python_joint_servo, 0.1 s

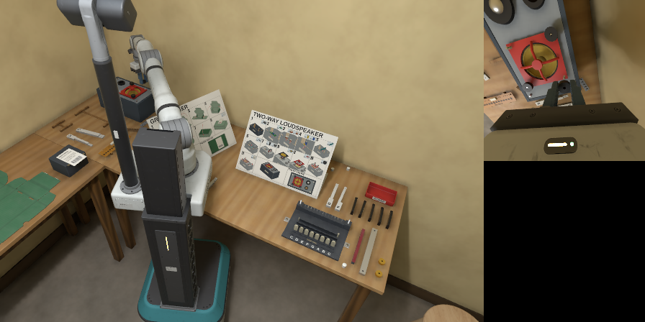R joints -27 69 38 0 74 -29, 729 342 985, -1 0 -100, 83 -56 -1, 22. Torso joints 599. Base. Camera -963 -294 2012, 73 3 -68, 8 -100 5
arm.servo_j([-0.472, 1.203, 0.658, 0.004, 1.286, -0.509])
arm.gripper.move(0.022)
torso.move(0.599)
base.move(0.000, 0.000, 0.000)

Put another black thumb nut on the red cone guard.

arm.servo_j([-0.472, 1.202, 0.672, 0.004, 1.274, -0.509])
arm.gripper.move(0.000)
